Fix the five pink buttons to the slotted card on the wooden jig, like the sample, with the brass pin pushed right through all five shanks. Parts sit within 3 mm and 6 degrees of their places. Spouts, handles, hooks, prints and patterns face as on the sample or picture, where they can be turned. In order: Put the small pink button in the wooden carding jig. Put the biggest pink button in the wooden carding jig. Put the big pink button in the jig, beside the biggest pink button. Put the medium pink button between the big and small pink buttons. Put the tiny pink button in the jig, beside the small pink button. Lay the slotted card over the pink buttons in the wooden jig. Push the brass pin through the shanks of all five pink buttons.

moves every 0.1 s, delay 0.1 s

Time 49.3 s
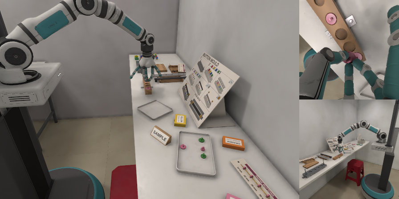C528 R492614542500600500522500402015t500485646i597468641m509512647r491512647l399467639e423502485

R501516503
R501519502
R501515501
R500511499
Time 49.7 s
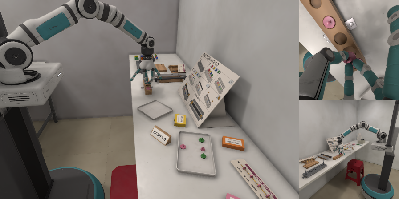C528 R493620543500600500522500402015t500485646i597468641m509512647r491512647l399467639e424506487

R499508499
hold
R499501499
hold
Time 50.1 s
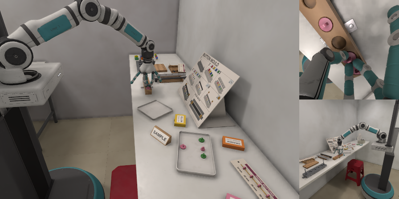C528 R493624543500600500522500402015t500485646i597468641m509513647r491512647l399467639e425508487

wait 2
Rt500502498i504499498m498498498r502498498l497499498
Rt500499499i510497493m500500499r500501499l492498494
Rt500497501i513496490m502502500r498503500l490497491
Rt500497501i511496491m502503500l492497493
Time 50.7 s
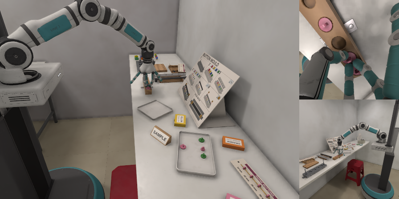C528 R493624543500600500522500402016t500484646i606466635m510513646r491513646l392465634e425508487

Ri507498494l496499497
Rt500498500l496499496
Rt500498500
R499498499l498499498
